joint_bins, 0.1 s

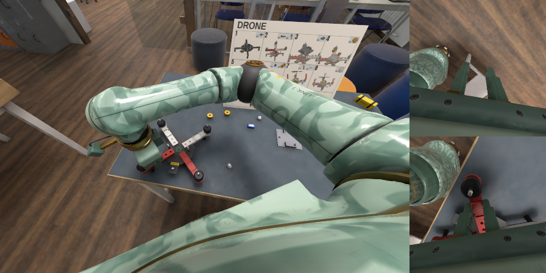R joints 88 2 -86 104 120 -119 35, 363 62 51, 0 0 -100, 96 28 0, 19. L joints 75 82 -56 94 131 -124 -33, 437 519 121, 0 0 -100, 100 3 0, 31. Torso joints 276. Base. Head -20 57. Camera 157 -24 438, 51 -19 -84, -34 -94 0

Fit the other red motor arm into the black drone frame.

127 128 127 128 127 128 128 21 128 128 128 128 128 128 128 72 128 128 128 128 128 128
